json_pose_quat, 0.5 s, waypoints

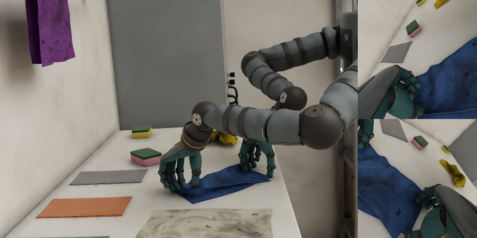R 340 -4 15, 2 -2 -100, 72 -69 3, 62, tips 14 9 124, 21 85 125, 4 86 125, -13 84 122, -27 86 109. L 515 114 16, 2 -2 -100, -68 73 -3, 29, tips 15 -26 124, 21 -70 125, 4 -70 125, -13 -69 122, -27 -71 109. Camera 379 1201 401, 13 -97 -19, -99 -11 -8
{"right": {"position": [0.340, -0.004, 0.015], "rotation": [0.013, 0.919, 0.394, 0.004], "gripper": 0.062, "thumb": [0.014, 0.009, 0.124], "index": [0.021, 0.085, 0.125], "middle": [0.004, 0.086, 0.125], "ring": [-0.013, 0.084, 0.122], "little": [-0.027, 0.086, 0.109]}, "left": {"position": [0.515, 0.114, 0.016], "rotation": [0.006, -0.367, 0.930, -0.012], "gripper": 0.029, "thumb": [0.015, -0.026, 0.124], "index": [0.021, -0.070, 0.125], "middle": [0.004, -0.070, 0.125], "ring": [-0.013, -0.069, 0.122], "little": [-0.027, -0.071, 0.109]}}

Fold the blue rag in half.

{"right": {"position": [0.343, -0.008, 0.013], "rotation": [0.013, 0.923, 0.384, 0.003], "gripper": 0.080, "thumb": [0.016, -0.002, 0.123], "index": [0.021, 0.091, 0.125], "middle": [0.004, 0.095, 0.125], "ring": [-0.013, 0.090, 0.122], "little": [-0.028, 0.092, 0.108]}, "left": {"position": [0.517, 0.112, 0.013], "rotation": [0.005, -0.367, 0.930, -0.011], "gripper": 0.057, "thumb": [0.015, -0.009, 0.124], "index": [0.021, -0.081, 0.125], "middle": [0.004, -0.080, 0.125], "ring": [-0.013, -0.075, 0.122], "little": [-0.027, -0.077, 0.109]}}
